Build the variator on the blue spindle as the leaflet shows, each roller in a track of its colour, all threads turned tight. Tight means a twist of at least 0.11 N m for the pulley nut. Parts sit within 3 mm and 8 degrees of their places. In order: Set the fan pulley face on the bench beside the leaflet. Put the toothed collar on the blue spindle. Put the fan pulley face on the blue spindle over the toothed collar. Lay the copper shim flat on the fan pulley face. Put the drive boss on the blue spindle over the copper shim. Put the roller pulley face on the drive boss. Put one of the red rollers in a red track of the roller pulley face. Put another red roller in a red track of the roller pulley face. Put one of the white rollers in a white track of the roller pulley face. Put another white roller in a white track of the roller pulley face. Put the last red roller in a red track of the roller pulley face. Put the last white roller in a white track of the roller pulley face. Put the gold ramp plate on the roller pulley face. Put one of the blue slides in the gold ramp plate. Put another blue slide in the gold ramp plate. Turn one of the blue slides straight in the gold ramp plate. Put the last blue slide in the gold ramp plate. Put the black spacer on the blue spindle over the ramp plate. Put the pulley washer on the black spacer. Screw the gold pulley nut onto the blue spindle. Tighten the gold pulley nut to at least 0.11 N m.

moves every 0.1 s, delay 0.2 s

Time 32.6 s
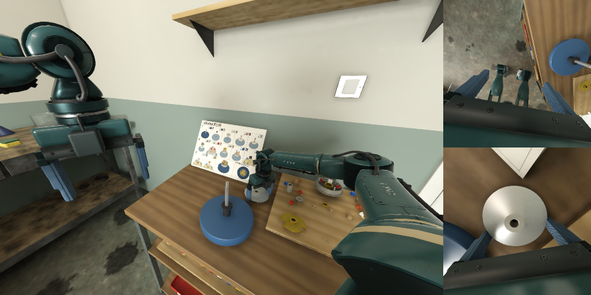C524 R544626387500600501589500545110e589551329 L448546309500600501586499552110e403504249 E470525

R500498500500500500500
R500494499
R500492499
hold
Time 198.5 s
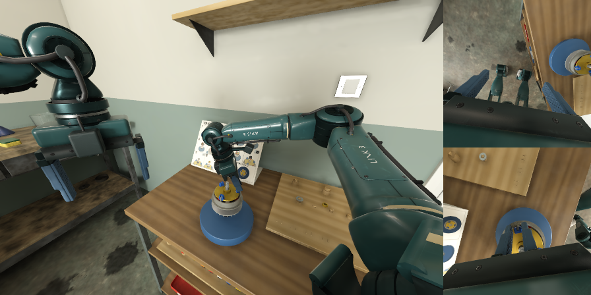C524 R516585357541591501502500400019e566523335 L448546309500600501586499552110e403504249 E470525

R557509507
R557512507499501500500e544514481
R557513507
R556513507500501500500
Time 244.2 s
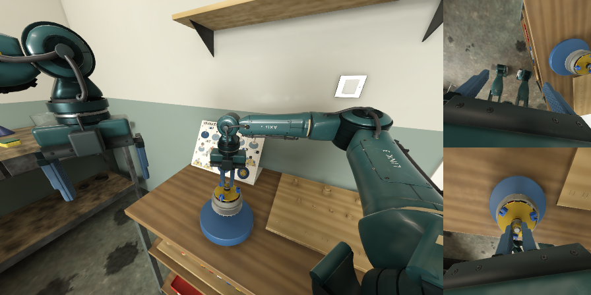C524 R505584356500600500598500480018e577524333 L448546309500600501586499552110e403504249 E470525

R500500501498562500500
R500500501498558500500
R500500501499537500500
R500500500499515500500
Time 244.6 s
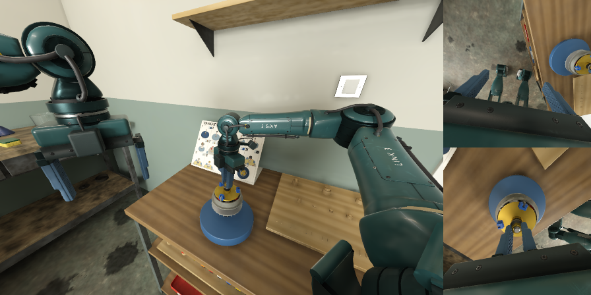C524 R505583356500600500548500412018e577523332 L448546309500600501586499552110e403504249 E470525

hold
hold
R501500500499500500510
R501500500499500500509
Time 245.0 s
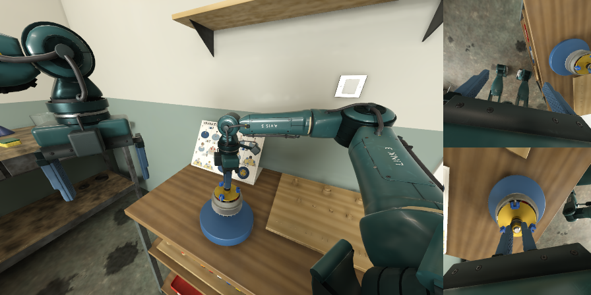C524 R505583356499600500516500401018e577522332 L448546309500600501586499552110e403504249 E470525

hold
hold
R499500500500496500500e499496499
R499500500501475500500
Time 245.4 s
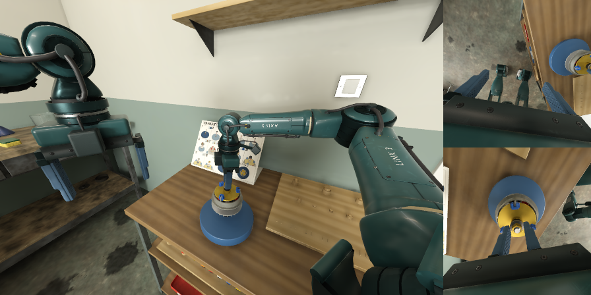C524 R505583356499600500516500401027e577522332 L448546309500600501586499552110e403504249 E470525

R500500500501453500500
R501501500501442500500
R500500500501439500500
R500500500502438500500e499502501
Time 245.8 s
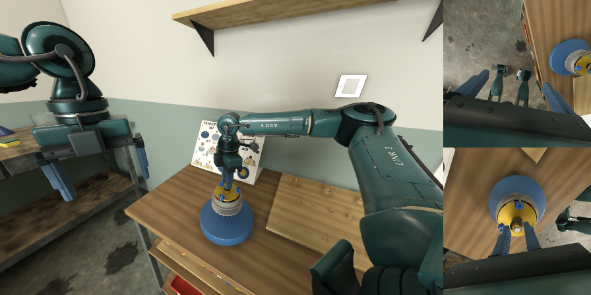C524 R505583356500600500547500412027e577522332 L448545309500600501586499552110e403504249 E470525

R500500500501439501500
R500500500501439501500
R500500500501439501500
R500500500502438501500e499502501
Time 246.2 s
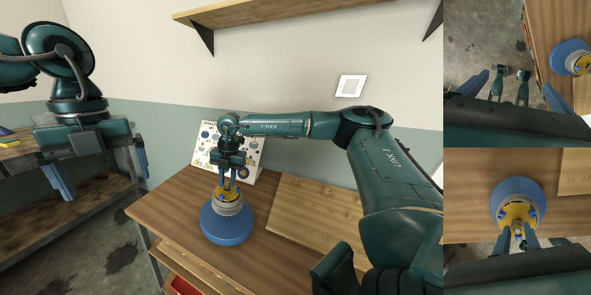C524 R505583356500600500598500479027e577524333 L448545309500600501586499552110e403504249 E470525

R500500500502439500500
R500500500501439500500
R500500500501439500500
R500500500501438501500e501503500
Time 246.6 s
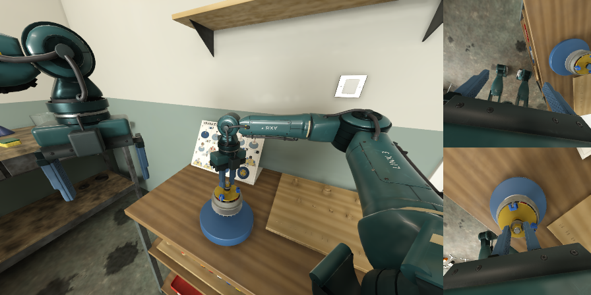C524 R505583357500600500579500561027e577526333 L448546309500600501586499552110e403504249 E470525

R500500500501438501500
R500500500501439501500
R501500500501439500500
R501500500501439500500e501501500
